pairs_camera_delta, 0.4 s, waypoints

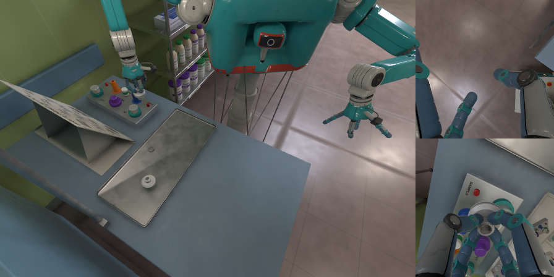R -299 -214 853, -3 60 80, -78 49 -39, 14, tips 0 -12 123, 14 0 123, 0 15 123, -13 0 123. L 534 -28 724, 28 74 61, -66 61 -43, 36, tips 0 25 124, 96 0 108, 0 -24 123, -96 0 108. Base. Camera 1578, 3 -59 -81

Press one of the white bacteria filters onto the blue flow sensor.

R: position x=-36 y=-41 z=+9 rotation rx=+0.0 ry=+2.7 rz=+3.5 grip=-14 thumb thumb_x=+0 thumb_y=+21 thumb_z=-14 index index_x=-29 index_y=+0 index_z=-21 middle middle_x=+0 middle_y=-30 middle_z=-21 ring ring_x=+28 ring_y=+0 ring_z=-19 | L: grip=+1 index index_x=-1 index_y=+0 index_z=+0 middle middle_x=+0 middle_y=-1 middle_z=+0
